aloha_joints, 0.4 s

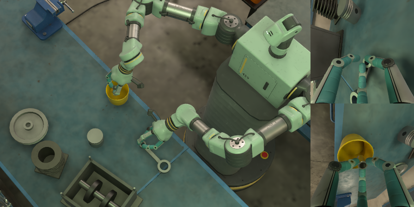R joints 92 67 -85 111 -139 107 -156, 503 -405 1091, 30 -13 -94, 92 -22 33, 19, tips 0 -17 146, 16 9 146, -15 8 146. L joints 96 -4 -115 96 -164 74 -38, 570 -161 1029, 71 -29 -64, -62 -68 -38, 14, tips 0 15 146, 13 -7 147, -13 -7 147. Torso joints 453. Camera 990 285 2873, -29 -27 -92, -73 69 3
[1.673, -0.076, -2.016, 1.669, -2.868, 1.292, -0.655, 0.10, 0.000, 0.015, 0.146, 0.013, -0.007, 0.147, -0.013, -0.007, 0.147, 1.608, 1.176, -1.492, 1.942, -2.422, 1.864, -2.728, 0.13, 0.000, -0.017, 0.146, 0.016, 0.009, 0.146, -0.015, 0.008, 0.146, 0.453]

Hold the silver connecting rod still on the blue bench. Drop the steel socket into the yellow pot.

[1.667, -0.079, -2.020, 1.662, -2.865, 1.290, -0.658, 0.14, 0.000, 0.024, 0.150, 0.013, -0.008, 0.147, -0.013, -0.008, 0.147, 1.561, 1.178, -1.495, 1.944, -2.432, 1.812, -2.694, 0.17, 0.000, -0.020, 0.146, 0.018, 0.010, 0.146, -0.017, 0.010, 0.147, 0.453]
